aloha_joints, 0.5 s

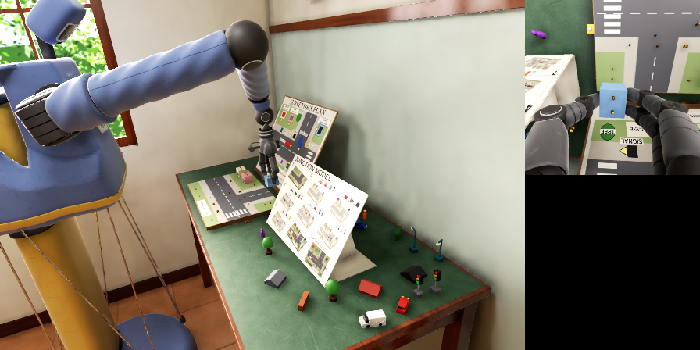R joints 106 18 -119 102 -65 9 81, 743 -31 142, 1 -4 -100, -2 100 -4, 37, tips 0 -30 176, 15 30 178, -15 30 178. Torso joints 765. Base. Camera 383 -1256 702, 23 89 -39, 95 -29 -10
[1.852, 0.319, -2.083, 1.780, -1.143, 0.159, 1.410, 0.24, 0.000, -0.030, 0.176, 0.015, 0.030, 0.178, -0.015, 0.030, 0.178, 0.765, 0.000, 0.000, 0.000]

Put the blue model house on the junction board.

[1.779, 0.349, -2.114, 1.832, -1.072, 0.071, 1.374, 0.15, 0.000, -0.020, 0.173, 0.015, 0.023, 0.176, -0.015, 0.023, 0.176, 0.763, 0.000, 0.000, -0.001]
